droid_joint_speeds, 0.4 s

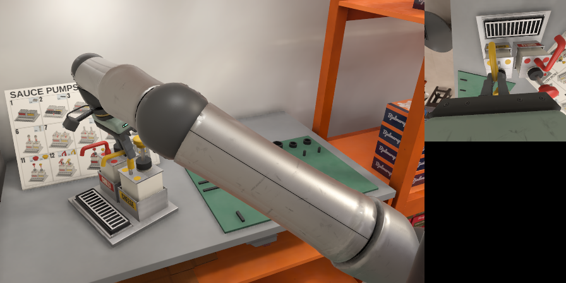R joints -58 59 -59 63 33 78 77, 617 288 1004, 9 -25 -96, 92 39 -1, 10. Torso joints 518. Camera -176 382 1458, 81 -32 -48, -37 -93 -1

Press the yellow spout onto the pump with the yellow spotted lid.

[0.08, 0.06, 0.02, -0.15, 0.01, 0.07, 0.03, 1.00, 0.000]
